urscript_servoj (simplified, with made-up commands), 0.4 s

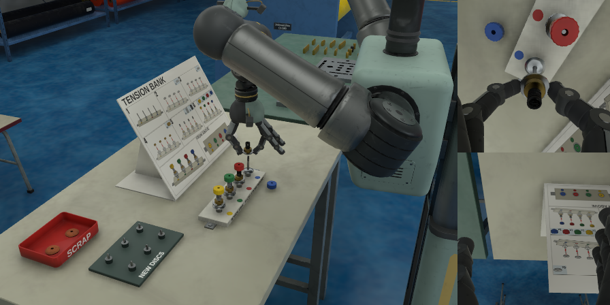R joints -26 146 27 84 -82 49 25, 528 -401 304, 0 0 -100, 0 100 0, 126, tips 0 -75 145, 23 74 147, 0 74 147, -23 74 147. L joints 117 -6 -104 98 -68 26 31, 405 -112 100, -4 0 -100, 96 28 -4, 25, tips 0 23 145, 23 -90 139, 0 -20 147, -23 -94 136. Torso joints 672. Base. Camera 89 1028 701, 27 -84 -46, -95 -30 -1
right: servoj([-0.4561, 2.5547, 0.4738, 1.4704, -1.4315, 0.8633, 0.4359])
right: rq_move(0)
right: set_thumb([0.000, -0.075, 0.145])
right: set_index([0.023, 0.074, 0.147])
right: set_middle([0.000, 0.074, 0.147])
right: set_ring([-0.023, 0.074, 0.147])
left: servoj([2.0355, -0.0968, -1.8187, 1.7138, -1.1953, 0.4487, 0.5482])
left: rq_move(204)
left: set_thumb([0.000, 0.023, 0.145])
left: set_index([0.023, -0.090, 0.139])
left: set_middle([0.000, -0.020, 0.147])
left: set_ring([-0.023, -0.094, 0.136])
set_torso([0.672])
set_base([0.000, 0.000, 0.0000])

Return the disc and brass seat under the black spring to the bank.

left: servoj([2.0234, -0.1049, -1.8237, 1.7105, -1.1880, 0.4343, 0.5526])
left: rq_move(233)
left: set_thumb([0.000, 0.018, 0.144])
left: set_index([0.023, -0.094, 0.136])
left: set_middle([0.000, -0.013, 0.144])
left: set_ring([-0.023, -0.095, 0.136])
set_base([0.000, 0.000, -0.0002])
